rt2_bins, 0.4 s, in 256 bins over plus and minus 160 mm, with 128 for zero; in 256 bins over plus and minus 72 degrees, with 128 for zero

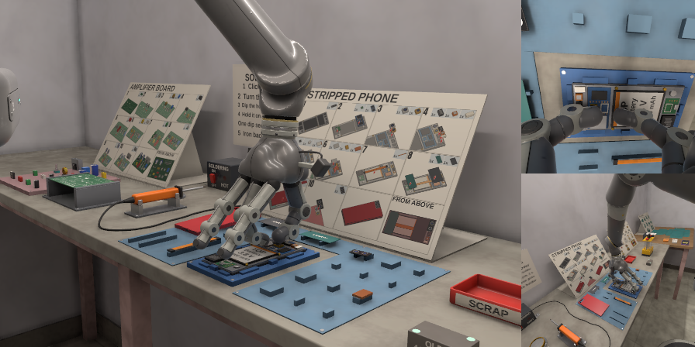R 528 143 24, -10 -4 -99, -92 -38 10, 12, tips 0 -19 158, 30 122 159, 0 16 160, -30 121 160. Base. Camera 204 -671 308, 35 92 -19, 94 -35 0

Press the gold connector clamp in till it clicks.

0 127 128 115 128 128 128 235 128 128 128 128 128 128 128 128 128 128 129 128 128 128 128
